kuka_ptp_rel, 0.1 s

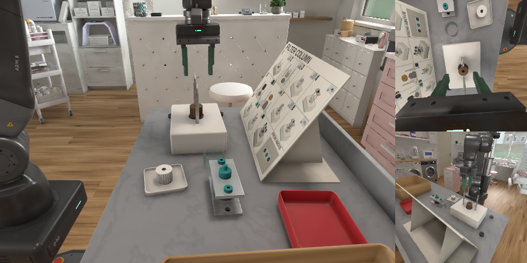R joints -31 26 64 -1 90 -65, 529 199 225, 0 -1 -100, -100 -9 0, 56. Torso joints 360. Base. Camera 547 -520 413, -3 88 -47, 100 2 -2

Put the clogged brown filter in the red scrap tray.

PTP_REL {A1 -0.66, A2 0.49, A3 1.85, A4 0.00, A5 -2.34, A6 0.66}
